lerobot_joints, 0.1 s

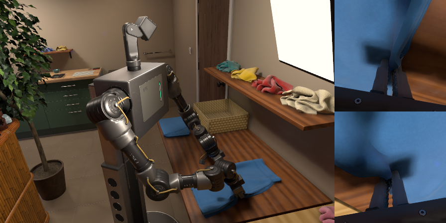R joints 22 -4 -26 78 -39 -69 35, 551 19 19, 34 32 -89, -55 83 8, 8. L joints 16 26 -56 111 0 -93 91, 441 184 19, 43 19 -88, -55 83 -9, 9. Torso joints 841. Base. Camera 593 -838 822, -39 83 -40, 91 40 -6
{"right_j1.pos": 22.2, "right_j2.pos": -4.2, "right_j3.pos": -26.0, "right_j4.pos": 78.3, "right_j5.pos": -39.0, "right_j6.pos": -68.6, "right_j7.pos": 34.8, "right_grip.pos": 7, "left_j1.pos": 15.5, "left_j2.pos": 26.1, "left_j3.pos": -55.8, "left_j4.pos": 110.9, "left_j5.pos": 0.3, "left_j6.pos": -92.9, "left_j7.pos": 91.2, "left_grip.pos": 8, "t1.pos": 840.8, "forward.pos": 0.0, "left.pos": 0.0, "turn_left.pos": 0.0}

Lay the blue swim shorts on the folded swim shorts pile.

{"right_j1.pos": 22.2, "right_j2.pos": -4.2, "right_j3.pos": -26.2, "right_j4.pos": 78.1, "right_j5.pos": -38.8, "right_j6.pos": -68.5, "right_j7.pos": 34.8, "right_grip.pos": 7, "left_j1.pos": 15.5, "left_j2.pos": 25.6, "left_j3.pos": -55.6, "left_j4.pos": 110.3, "left_j5.pos": 0.3, "left_j6.pos": -92.8, "left_j7.pos": 90.9, "left_grip.pos": 6, "t1.pos": 840.5, "forward.pos": 0.0, "left.pos": 0.0, "turn_left.pos": 0.0}
